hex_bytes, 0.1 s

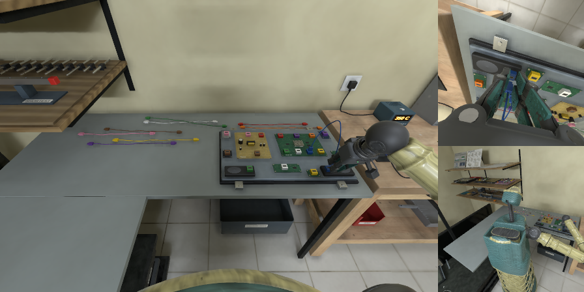R 433 529 478, 0 91 41, -100 1 0, 15. Base. Head -12 42. Camera 1487, 0 67 74, 100 0 0

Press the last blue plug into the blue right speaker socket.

8117F7818800800800FFF800800800800800
